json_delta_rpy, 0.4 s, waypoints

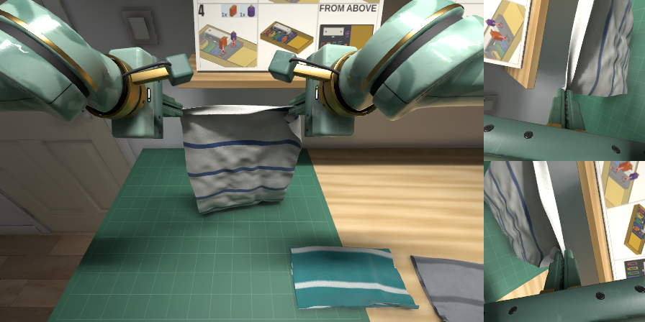R 491 -98 1187, 77 20 -61, 62 0 79, 3. L 490 123 1183, 76 -20 -61, -62 1 -78, 2. Base. Head 0 43. Camera 153 0 1369, 73 0 -68, 0 -100 0

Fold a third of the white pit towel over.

{"right": {"position": {"x": 12.0, "y": -10.0, "z": 60.0}, "rotation": {"roll": -0.7, "pitch": -6.6, "yaw": -1.1}, "grip": 0.03}, "left": {"position": {"x": 12.0, "y": 10.0, "z": 60.0}, "rotation": {"roll": 0.9, "pitch": -6.4, "yaw": 1.3}, "grip": 0.04}, "base": {"forward": 0.1, "left": 0.5, "turn_left": 0.0}, "head": {"pan": 0.3, "tilt": 0.8}}
